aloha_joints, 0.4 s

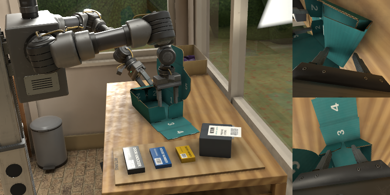R joints 100 12 -114 89 -69 10 74, 545 -113 88, 0 0 -100, -100 -5 0, 63. L joints 85 43 -109 116 -25 -20 -22, 538 115 87, 40 -58 -71, -3 76 -64, 76. Torso joints 794. Base. Camera 5 -1458 697, 29 88 -37, 94 -33 -6
[1.491, 0.748, -1.905, 2.020, -0.434, -0.352, -0.380, 0.69, 1.739, 0.208, -1.983, 1.557, -1.197, 0.173, 1.298, 0.58, 0.794, 0.000, 0.000, 0.000]

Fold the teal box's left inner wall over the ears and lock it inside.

[1.566, 0.638, -1.927, 2.009, -0.607, -0.403, -0.252, 0.63, 1.717, 0.205, -1.997, 1.534, -1.186, 0.172, 1.280, 0.59, 0.793, 0.000, 0.000, 0.000]
